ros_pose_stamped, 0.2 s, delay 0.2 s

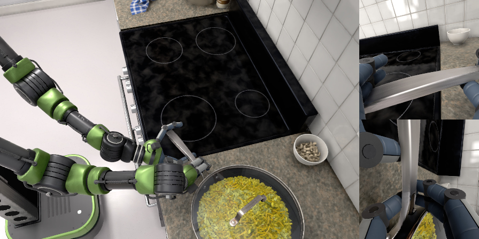R 738 -361 1014, 75 44 -49, 44 20 87, 0, tips 0 -10 146, 12 -5 142, -12 -5 142. L 696 -262 1026, 97 22 -7, 20 -94 -29, 95, tips 0 58 144, 12 -53 147, -12 -56 146. Camera 549 -731 1901, 15 53 -84, 97 -26 1
right_pose: {position: {x: 0.7382, y: -0.3607, z: 1.0143}, orientation: {x: 0.447, y: 0.737, z: 0.446, w: 0.240}}
right_gripper: {position: 0.0000}
right_thumb: {thumb_x: 0.0000, thumb_y: -0.0102, thumb_z: 0.1461}
right_index: {index_x: 0.0115, index_y: -0.0048, index_z: 0.1420}
right_middle: {middle_x: -0.0115, middle_y: -0.0050, middle_z: 0.1419}
left_pose: {position: {x: 0.6961, y: -0.2616, z: 1.0264}, orientation: {x: -0.730, y: 0.025, z: -0.660, w: 0.177}}
left_gripper: {position: 0.0954}
left_thumb: {thumb_x: 0.0000, thumb_y: 0.0582, thumb_z: 0.1445}
left_index: {index_x: 0.0115, index_y: -0.0526, index_z: 0.1470}
left_middle: {middle_x: -0.0115, middle_y: -0.0560, middle_z: 0.1460}

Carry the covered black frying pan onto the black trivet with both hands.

right_pose: {position: {x: 0.7343, y: -0.3597, z: 0.9941}, orientation: {x: 0.448, y: 0.740, z: 0.442, w: 0.238}}
right_gripper: {position: 0.0005}
right_thumb: {thumb_x: 0.0000, thumb_y: 0.0185, thumb_z: 0.1299}
right_index: {index_x: 0.0115, index_y: -0.0129, index_z: 0.1365}
right_middle: {middle_x: -0.0115, middle_y: -0.0131, middle_z: 0.1360}
left_pose: {position: {x: 0.6994, y: -0.2649, z: 1.0050}, orientation: {x: -0.731, y: 0.030, z: -0.659, w: 0.175}}
left_gripper: {position: 0.0802}
left_thumb: {thumb_x: 0.0000, thumb_y: 0.0535, thumb_z: 0.1452}
left_index: {index_x: 0.0115, index_y: -0.0527, index_z: 0.1469}
left_middle: {middle_x: -0.0115, middle_y: -0.0527, middle_z: 0.1466}
